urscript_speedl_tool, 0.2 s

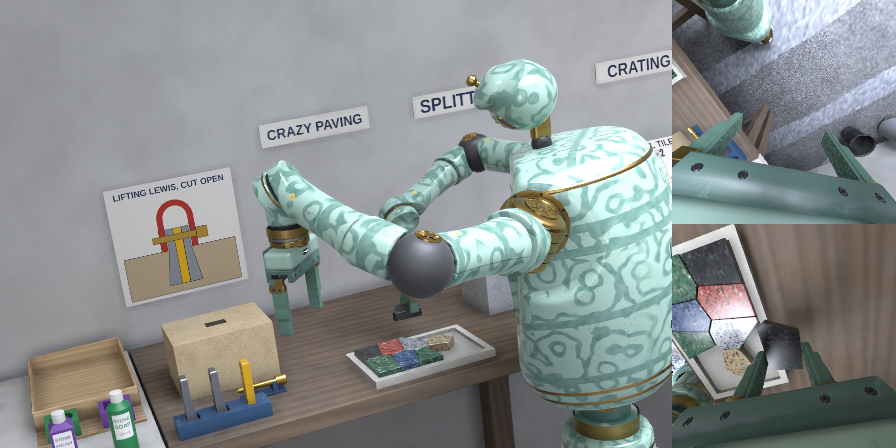R 72 719 1996, 0 100 1, -29 -1 96, 47. L -125 501 1407, 0 100 0, -36 0 -93, 110. Base. Camera 1608, -3 25 97, 99 14 0

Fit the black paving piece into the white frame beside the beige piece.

speedl(in_tool([-0.039, -0.191, -0.007, 0.00, 0.00, 1.56]), a=5) # right
rq_move(170) # right
speedl(in_tool([0.000, 0.000, 0.000, 0.00, 0.00, 0.00]), a=5) # left
rq_move(0) # left
set_base([0.000, 0.000, 0.00])
